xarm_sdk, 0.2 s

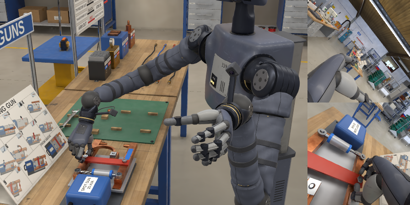R 555 -201 53, -1 -1 -100, 61 79 -1, 15, tips 18 26 106, 18 68 108, 7 43 74, -10 40 66, -21 39 60. L 461 489 501, 100 7 4, 8 -99 -11, 96, tips 15 12 123, 21 -106 124, 4 -106 125, -13 -107 122, -28 -104 102. Base. Camera 737 1124 872, -30 -86 -41, -94 33 -1
right.set_servo_cartesian([554.5, -200.8, 52.9, -179.2, 0.2, 142.1])
right.set_gripper_position(133)
right.move_thumb(17.7, 25.7, 106.4)
right.move_index(17.5, 68.0, 107.8)
right.move_middle(6.6, 43.4, 73.8)
right.move_ring(-9.7, 39.9, 65.7)
right.move_little(-21.3, 38.8, 59.5)
left.set_servo_cartesian([461.4, 488.6, 501.2, -71.5, -83.5, -104.1])
left.set_gripper_position(850)
left.move_thumb(15.0, 12.0, 123.1)
left.move_index(21.1, -105.6, 124.2)
left.move_middle(4.0, -106.2, 125.3)
left.move_ring(-12.6, -106.9, 121.5)
left.move_little(-28.2, -104.4, 102.2)
base.move(0.0, 0.0, 0.0)

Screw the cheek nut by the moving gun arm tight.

right.set_servo_cartesian([555.6, -200.6, 53.2, -179.8, 0.2, 165.9])
right.set_gripper_position(134)
right.move_thumb(17.2, 25.7, 106.4)
right.move_middle(6.6, 43.5, 73.9)
right.move_ring(-9.8, 39.9, 65.9)
right.move_little(-20.9, 38.8, 59.3)
left.set_servo_cartesian([461.8, 488.8, 500.8, -71.7, -83.5, -103.9])
